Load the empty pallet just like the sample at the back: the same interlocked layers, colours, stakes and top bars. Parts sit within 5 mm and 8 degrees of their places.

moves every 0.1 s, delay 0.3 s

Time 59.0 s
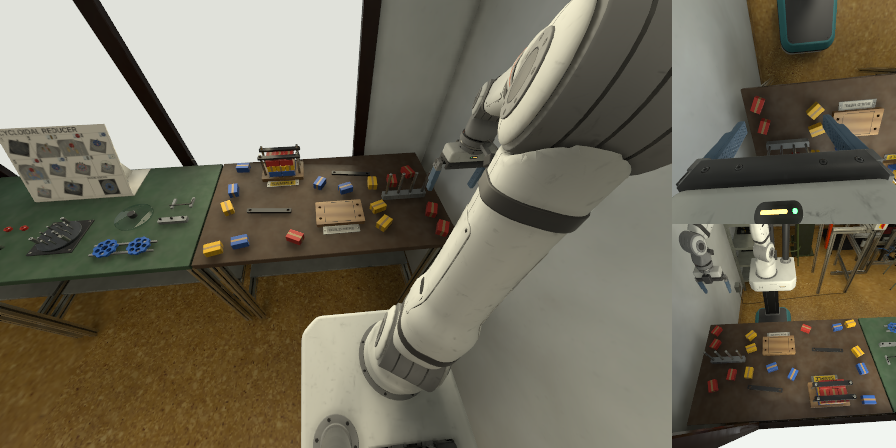C553 R581613370499600500400499491110e546518293

hold
B500500503
B500500511
B500500523
R499500500 B500500538
B500500553
B500500567
R499500500 B500501581
B501502593
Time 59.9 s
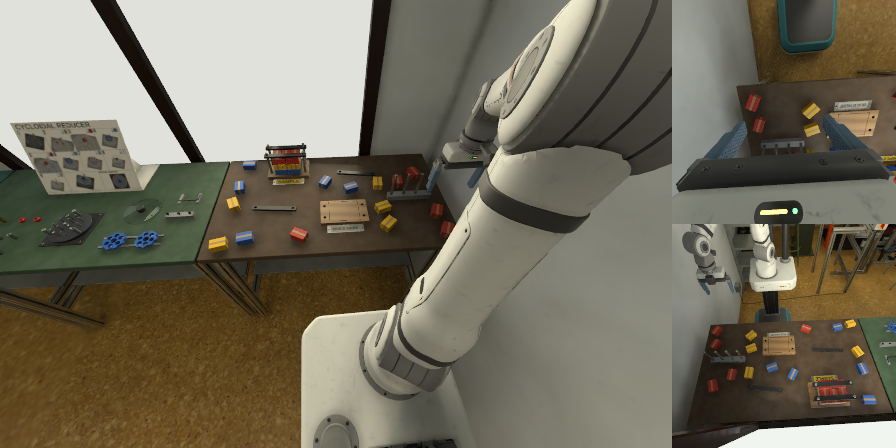C553 R581613370499600500400499491110e546518293

B501502603
B500502610
R500500500500499500500 B500503617
B501505619
B501505616
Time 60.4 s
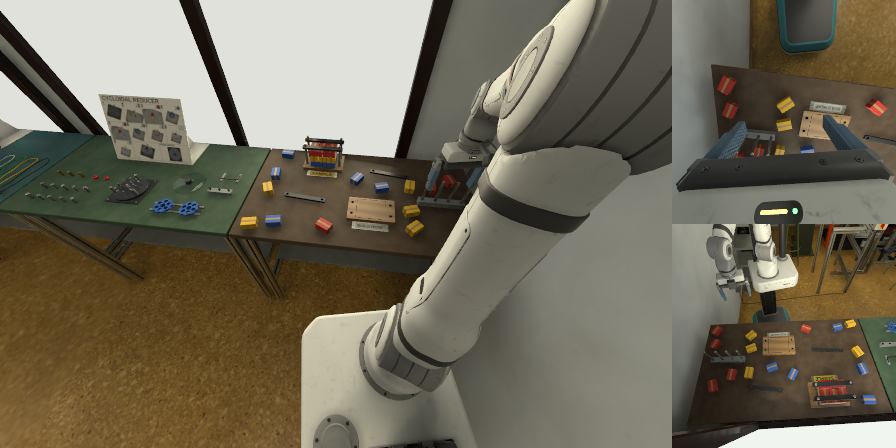C553 R581613370499600499400499491110e546518292

B498503615
B500507610
B502511599
B500508590
B499508583
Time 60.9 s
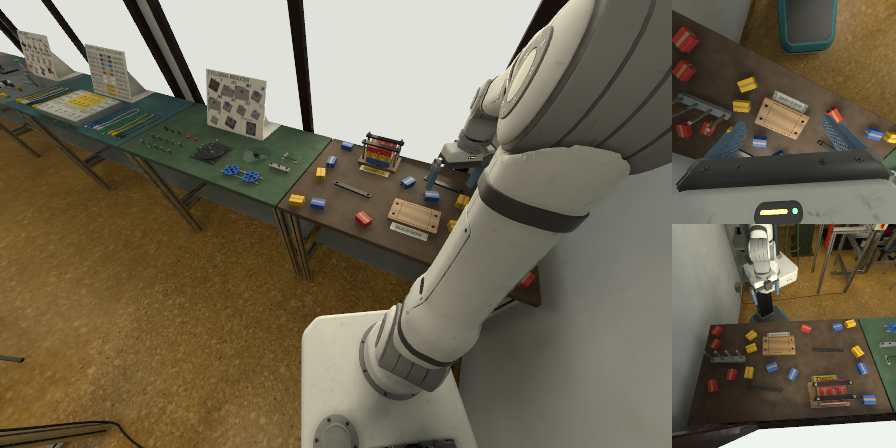C552 R580613370499600500401499490110e545518293

R504498496 B502512566
B501512555
R500501501500501500500 B500510544
R506499496 B501512531
R500500500 B503513516
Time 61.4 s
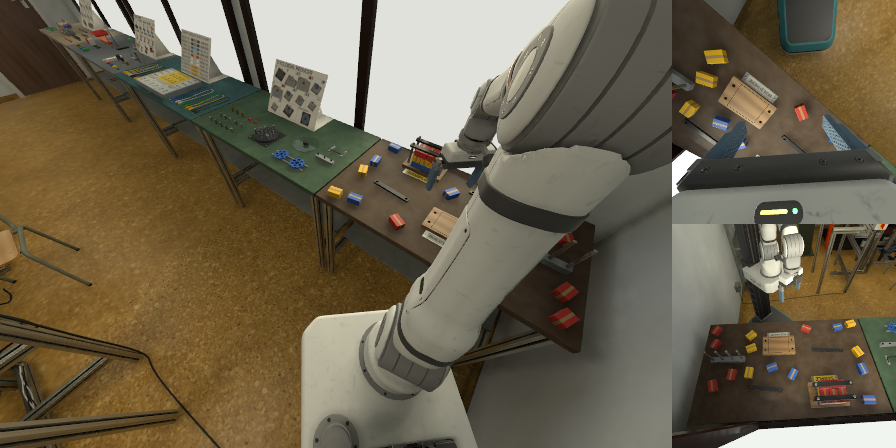C553 R581613370500600499401500490110e547518292

R499501502 B507512500
B515512482
B524511461
B531510439
R501501501 B537508418
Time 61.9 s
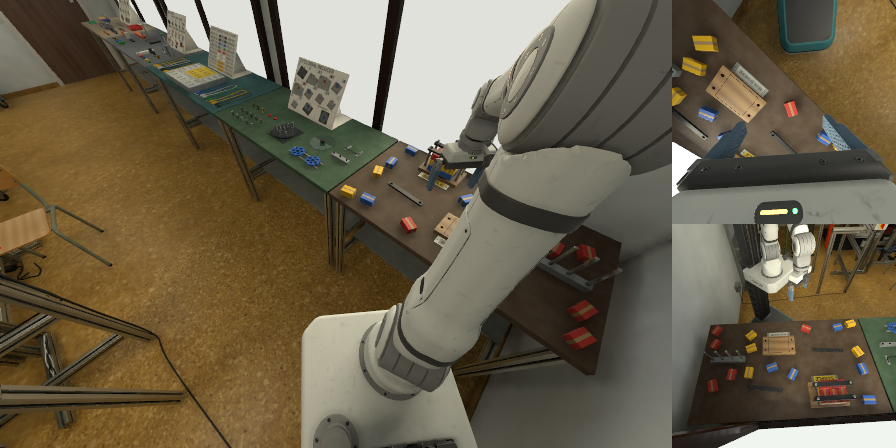C552 R581613370499600500400499491110e545518292

B542506401
R501499500 B547503389
R501500501 B550501379
R501500500500501500500 B552498373
B552495373
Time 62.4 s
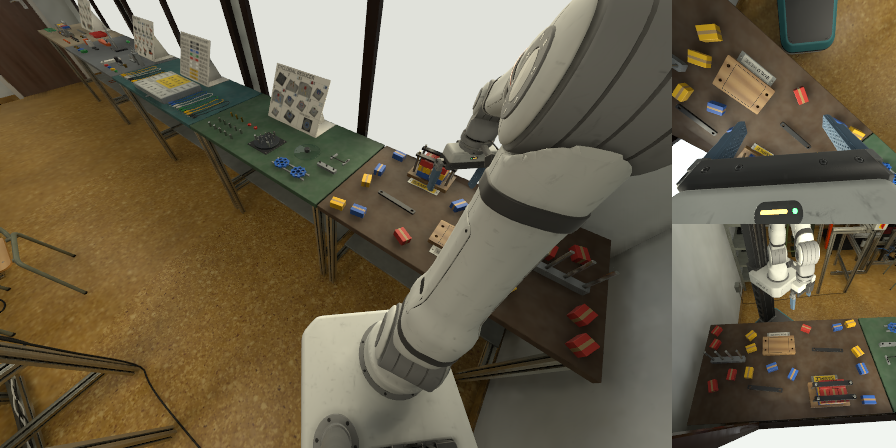C553 R582613370499600500400499491110e545518291

R501500500 B551492380
B547492391
B542491404
B535488425
R501500500 B528485453
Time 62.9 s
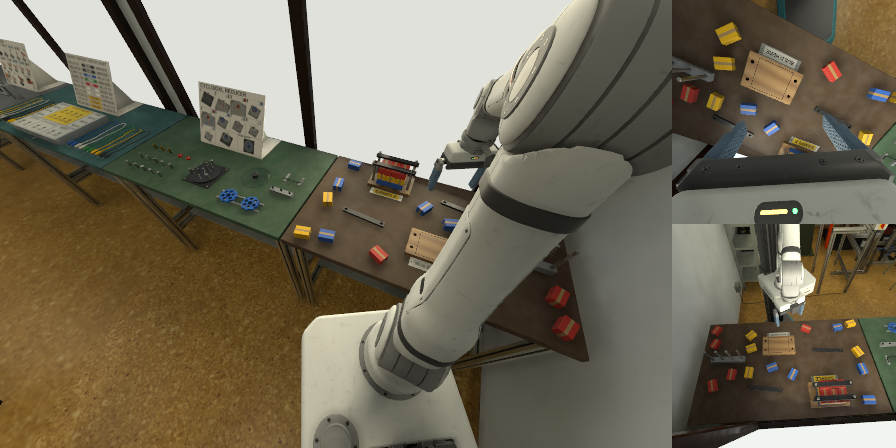C553 R582613369499600499400499491110e545518290

R500501501500499500500 B518484474
R498499498 B509483495
R497499499
R500500500
hold
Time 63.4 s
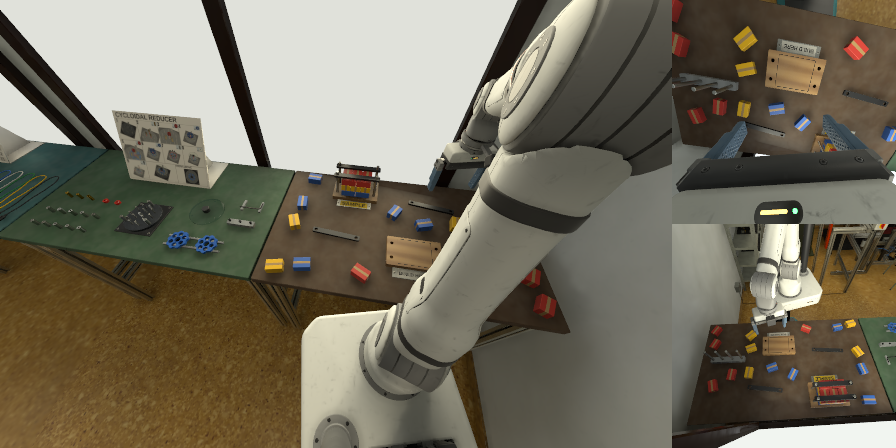C553 R582613370499600500400499491110e546518292

hold
hold
hold
hold
hold
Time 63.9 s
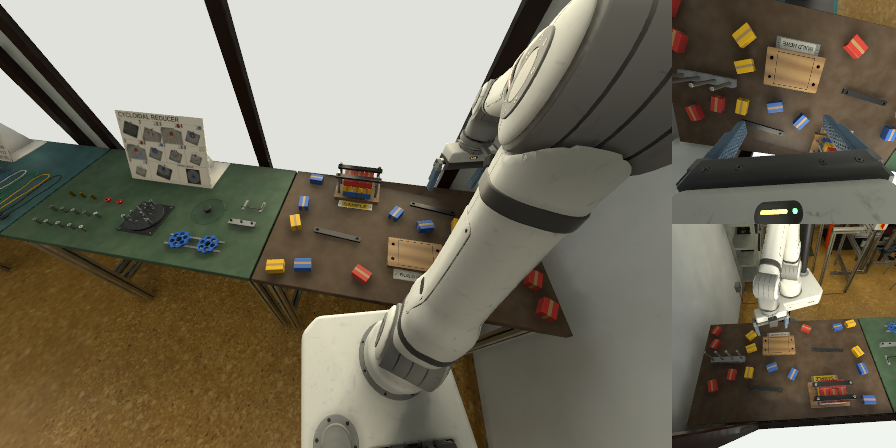C553 R581613370499600500400499491110e546518292

hold
R490500504500500500460 B500500500
R478501509500501500460
R460509519500501500460
R448517522500501500460
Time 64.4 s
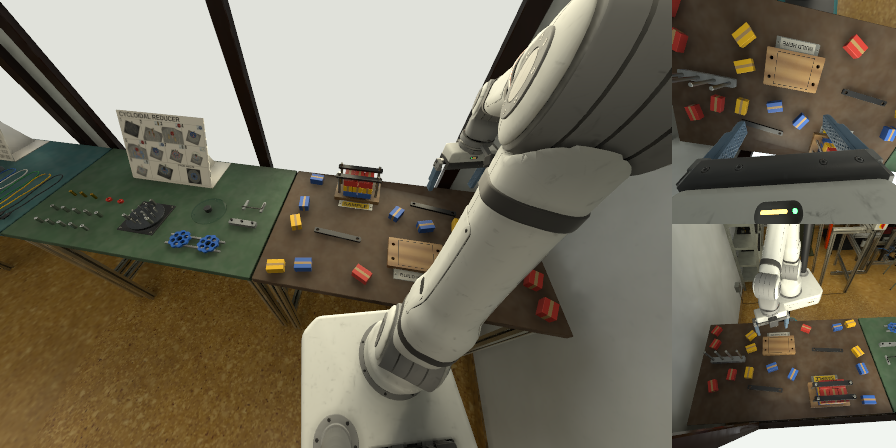C553 R581613370499600500400499491110e546518293

R442523523501502500460
R441527526500502500465
R441529526500502501500
R441529526501502501500
R440530525501502501500
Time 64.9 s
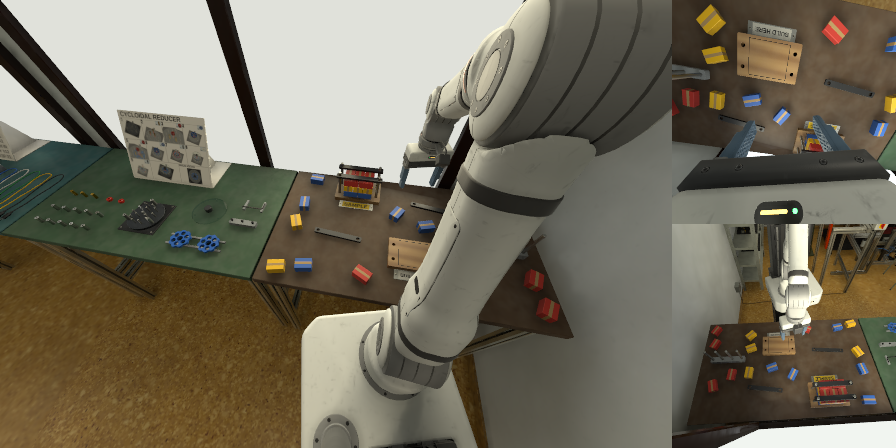C553 R558620380500600500400500493077e542519298

R440530525
R441531525500502501500
R442531526
R442532525501502501500
R441533525
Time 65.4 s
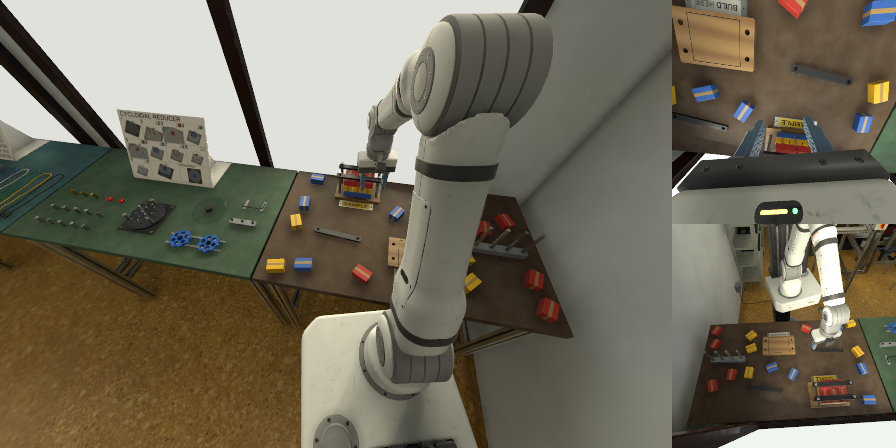C553 R528635392500600499400500496056e534525313

R441533525501502500500
R442533525
R443534525500502501500
R444535525
R445535524501502501500
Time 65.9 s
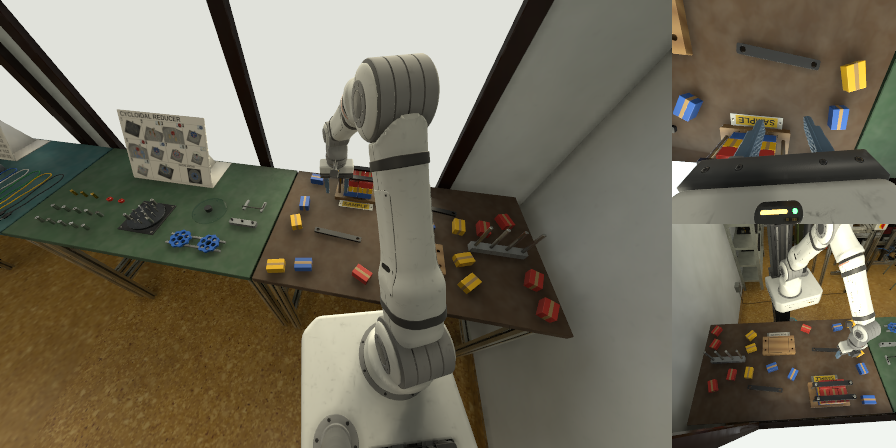C553 R498652405501600500400501500056e519537331

R448534522
R460529517
R473522512501501500500
R487513507
R494507503
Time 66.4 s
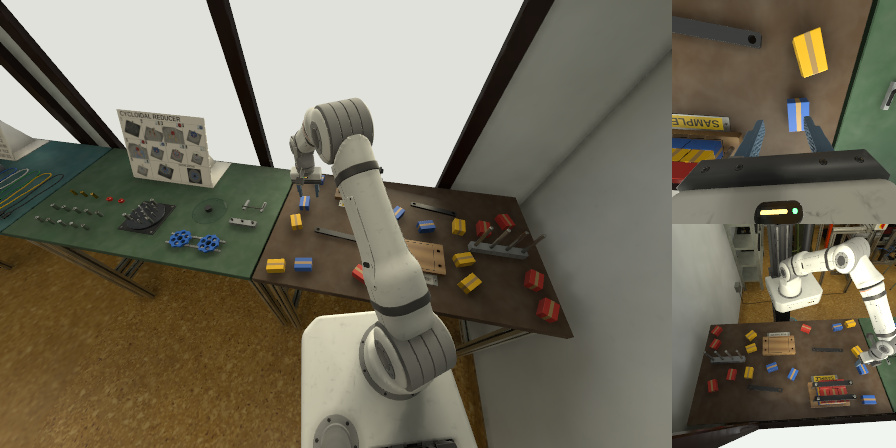C553 R470669416500600499400500502056e503557345

R499503501500500501500
hold
hold
hold
R502505500
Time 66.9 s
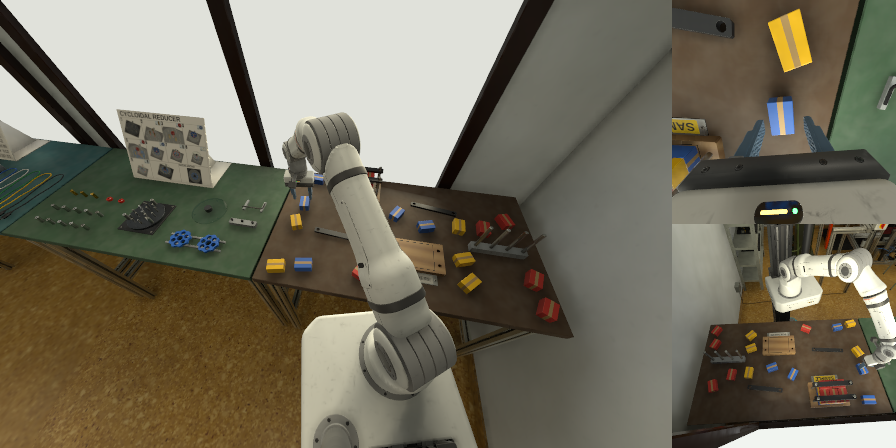C553 R465675419500600500400500503056e498565349

R503512501
R503518501
R501520500500500500492
R500515500
R500510500
R500504500
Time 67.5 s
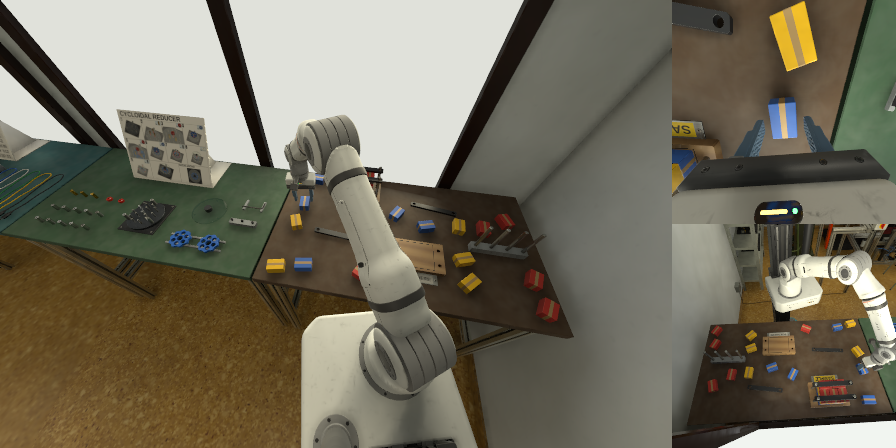C553 R466679419500600500400500503056e498567350

hold
hold
R500499500501500500483
R500500500
R500500499500500500500
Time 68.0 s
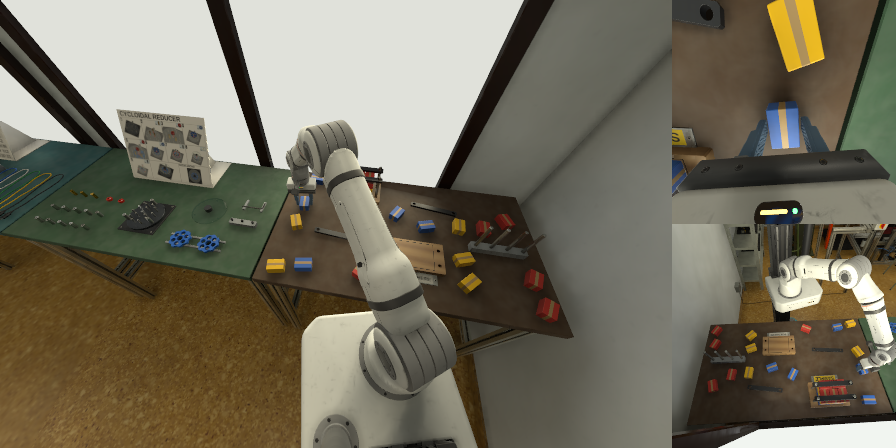C553 R466684419500600500400500503048e497570351

R500500499
hold
hold
R504492497
R511483493
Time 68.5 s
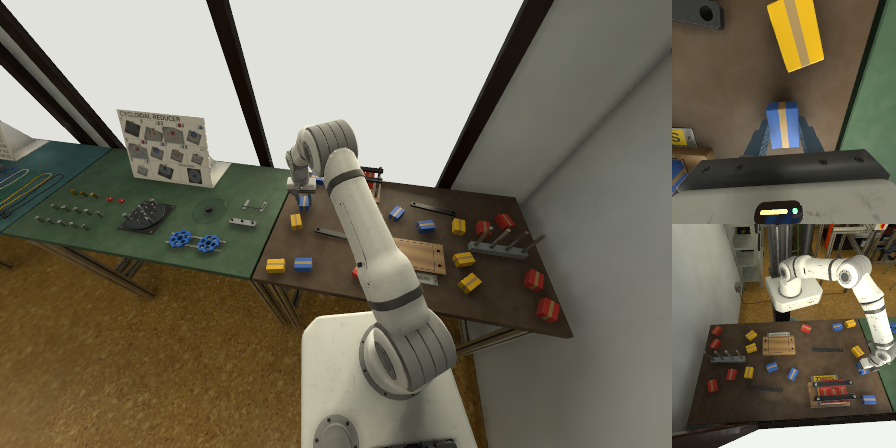C553 R466684419500600500400500503039e497570351

R528479484500501500500
R545481474500502500500
R555485468500503500500
R557488466
R557491465499503499500
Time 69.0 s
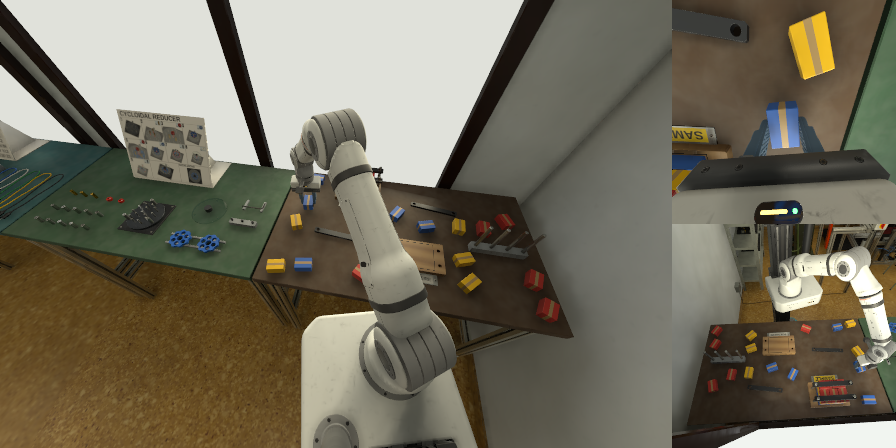C553 R474678415500600500400500504039e501563349

R558492465
R558492465499503500500
R558493466
R558494466500503499500
R559496466500503499500
